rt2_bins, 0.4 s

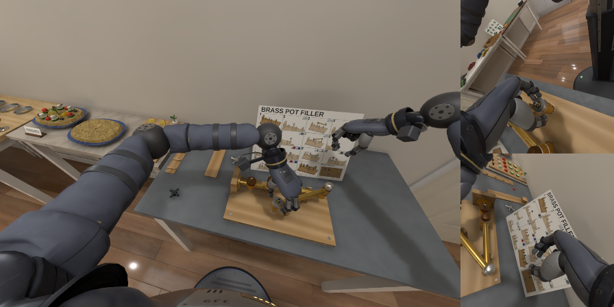R 540 -301 242, 0 0 -100, 70 71 0, 22, tips 15 29 124, 23 66 126, 7 65 125, -10 40 66, -22 39 60. L 374 -103 142, 0 0 -100, 69 73 0, 40, tips 15 -19 124, 24 -74 125, 6 -74 125, -10 -41 65, -21 -40 58. Base. Camera 129 12 610, 67 11 -73, 16 -99 0

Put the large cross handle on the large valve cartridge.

0 128 128 128 128 128 128 197 128 128 128 128 128 128 128 128 128 128 128 128 128 128 128 128 128 146 128 128 128 149 128 128 128 128 128 128 128 128 128 128 129 128 128 128 128 128 128 128
